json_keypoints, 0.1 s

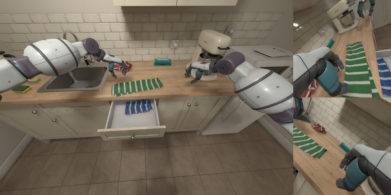R 753 -366 1053, 25 6 -97, 93 26 26, 36, tips 21 29 154, 30 86 155, 5 86 155. L 859 142 1050, 4 -6 -100, -53 85 -7, 51, tips 21 -23 153, 30 -94 155, 6 -94 154. Base. Head -5 45. Camera 196 -7 1449, 70 -6 -71, -9 -100 0
{"right": {"points": [723.6, -373.4, 1169.3, 727.2, -373.0, 1046.0, 779.8, -358.5, 1060.5], "thumb": [21.3, 29.3, 153.5], "index": [30.0, 86.1, 154.6], "middle": [5.4, 86.2, 154.8]}, "left": {"points": [853.9, 148.3, 1169.3, 840.5, 171.6, 1047.1, 877.8, 111.7, 1052.1], "thumb": [21.2, -22.6, 153.0], "index": [29.9, -93.9, 154.7], "middle": [5.6, -93.5, 154.2]}, "base": [0.0, 0.0, 0.000], "head": [-0.086, 0.786]}

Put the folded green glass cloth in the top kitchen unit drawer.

{"right": {"points": [723.1, -373.7, 1168.1, 726.6, -373.1, 1044.9, 779.2, -358.6, 1059.4], "thumb": [21.3, 29.5, 153.5], "middle": [5.5, 86.4, 154.9]}, "left": {"points": [860.1, 100.3, 1151.5, 847.5, 127.5, 1030.0, 878.0, 63.4, 1033.2], "thumb": [21.3, -22.3, 153.0], "index": [29.9, -94.1, 154.7], "middle": [5.6, -93.6, 154.2]}, "base": [0.1, 0.0, 0.000]}
